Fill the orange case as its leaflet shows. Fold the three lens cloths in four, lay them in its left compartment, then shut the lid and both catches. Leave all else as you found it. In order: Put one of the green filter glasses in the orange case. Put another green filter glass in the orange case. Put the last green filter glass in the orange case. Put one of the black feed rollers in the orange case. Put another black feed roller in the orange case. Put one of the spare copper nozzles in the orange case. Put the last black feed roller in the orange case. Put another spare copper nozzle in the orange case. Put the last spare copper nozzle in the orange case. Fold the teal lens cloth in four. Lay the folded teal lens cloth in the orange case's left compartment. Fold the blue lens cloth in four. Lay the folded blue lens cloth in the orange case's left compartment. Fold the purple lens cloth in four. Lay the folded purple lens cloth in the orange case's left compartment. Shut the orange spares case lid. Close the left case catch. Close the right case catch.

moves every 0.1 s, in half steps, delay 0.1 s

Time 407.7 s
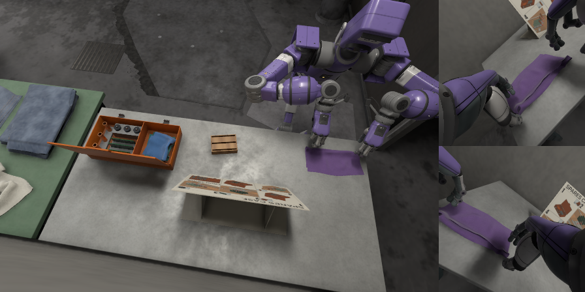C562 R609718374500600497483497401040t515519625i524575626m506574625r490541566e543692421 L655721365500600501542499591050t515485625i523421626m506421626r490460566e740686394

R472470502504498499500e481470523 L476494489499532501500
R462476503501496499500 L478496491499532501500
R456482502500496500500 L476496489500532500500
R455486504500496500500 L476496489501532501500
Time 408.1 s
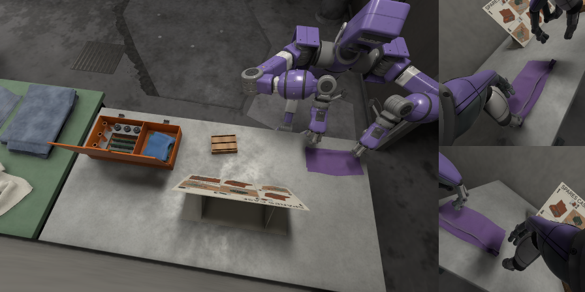C562 R602712374500600500485500401040t515519625i524575626m506574625r490541566e539686426 L650720362501600500562500578050t515485625i523421626m506421626r490460566e739687393

R453486505500496500500 L478496488501532501500
R453486505500494500500 L479498489500532500500
R452488504 L478496491500532500500
R450488505500496500500 L476496489499532501500e482500489
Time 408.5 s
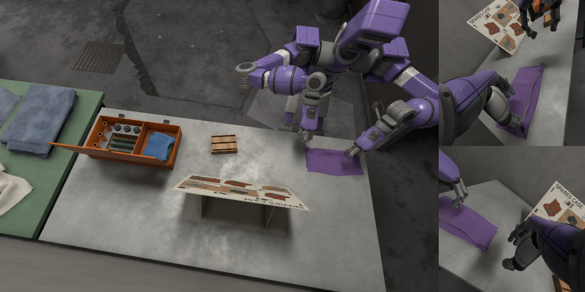C562 R592709375500600500489500401040t515519625i524575626m506574625r490541566e533686434 L646719360501600500579499561050t515485625i523421626m506421626r490460566e736688392

R450488505500496500500 L476496489499532501500e482498489
R453486505500494500500 L478496488500532500500
R453486505 L478494488500532500500
R452486504500496500500 L476496489500532500500
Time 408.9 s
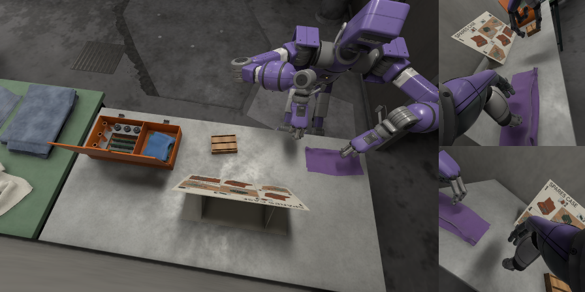C562 R581706376500600500492500400040t515519625i524575626m506574625r490541566e528687443 L641718358500600500591500540050t515485625i523421626m506421626r490460566e732688389

R452486504500494500500 L476498489500532500500
R453488505 L476500489500532500500
R453488505500496500500 L478502491500532500500
R452486504500496500500 L476520495500532500500
